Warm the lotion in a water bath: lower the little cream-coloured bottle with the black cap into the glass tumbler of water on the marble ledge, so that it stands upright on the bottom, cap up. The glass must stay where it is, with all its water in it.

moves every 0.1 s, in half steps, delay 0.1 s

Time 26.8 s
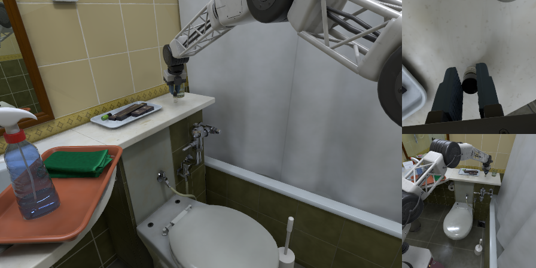C526 R462584543484594531589500545019e545490399

R504412524
R506412538
R508430553
R508448562
R509472560
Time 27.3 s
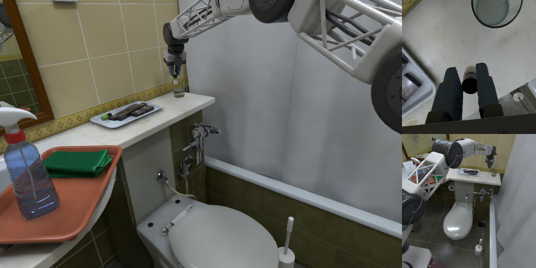C526 R464564553484594530589500546019e547490402

R508488553
R504496537
R502498523
R502500510
hold
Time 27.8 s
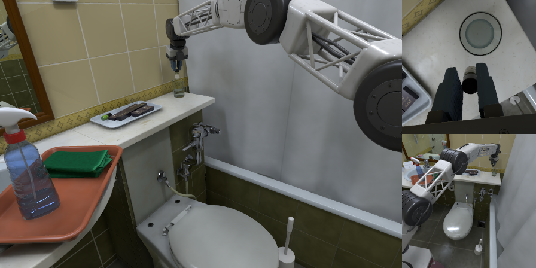C526 R465561564484594531589500545019e546502410

hold
hold
R498500513
R497502525
R498508537
R499512544
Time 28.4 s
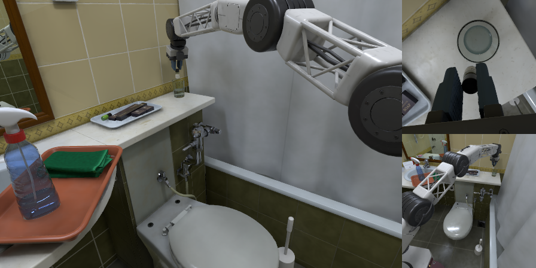C526 R465561566484594531589500545019e546507412

R500526542
R499536535500500500500
R499544520498500499500
R501548507496500498500
R500546500496500498500
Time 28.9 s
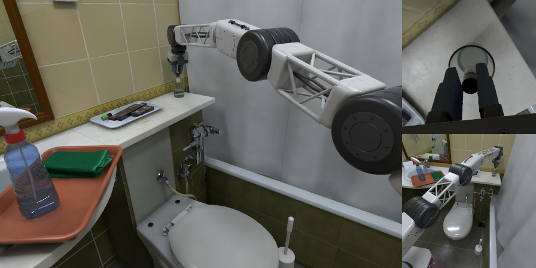C526 R465570575485594529589500546019e543527421

R501540498496500498500
R501536498496500498500
R500532500496500498500
R500526500
R500518500
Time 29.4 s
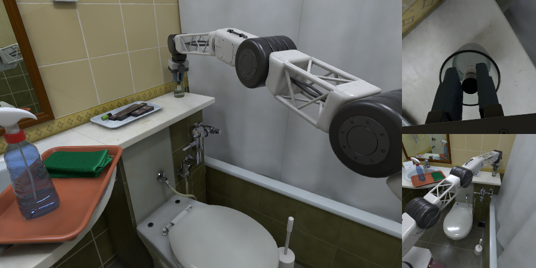C526 R465580575486595526589500546019e543532422

R500510500
R500510500
hold
hold
hold
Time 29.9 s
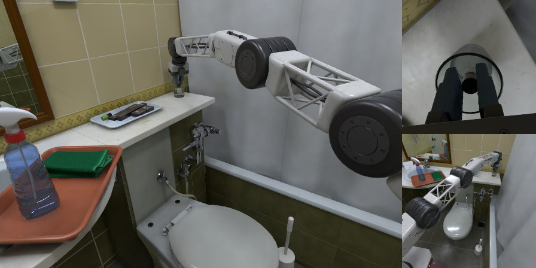C526 R465582575486595526589500546019e543532422

R500500500498500499510
R500500500498500499504
hold
hold
R500500500500500500497
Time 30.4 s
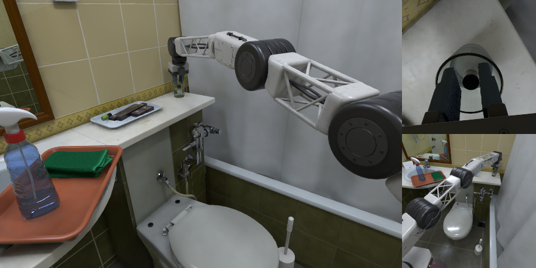C526 R465582575487596526589500546023e542534423

R500500500500500500490
hold
R500500500502500501510
hold
hold
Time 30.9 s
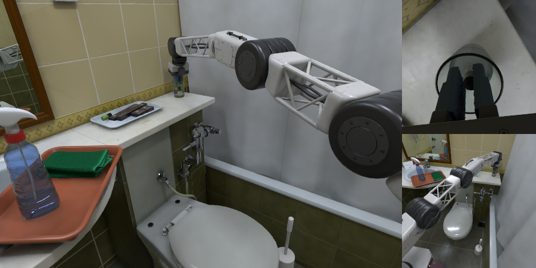C526 R465582575486595526589500546013e542533423

hold
hold
hold
hold
R502490496
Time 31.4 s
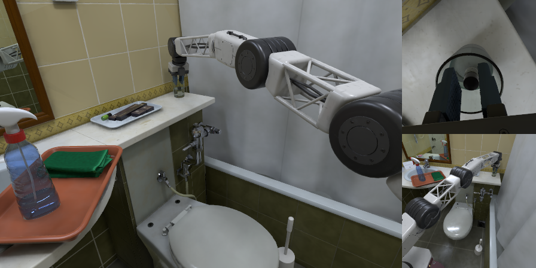C526 R465582575486595526589500546023e543533422

R503478493
R505460489
R509450486498500499537
R515436474
R519436460
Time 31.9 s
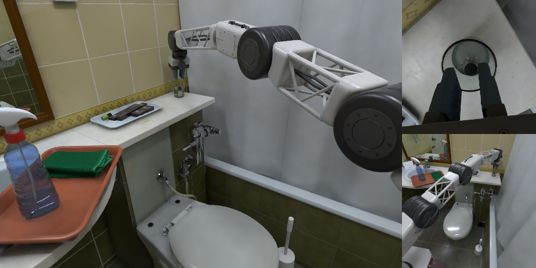C526 R466573573487596526589500546023e544526420

R525444448e524366449
R531468440
R531484440
R524490449
R516502466
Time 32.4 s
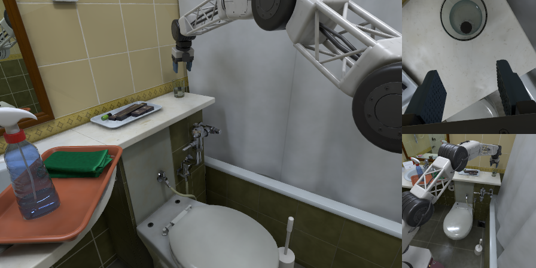C526 R473563558486596526589500546060e550495408

R510500478
hold
hold
R502500501
hold
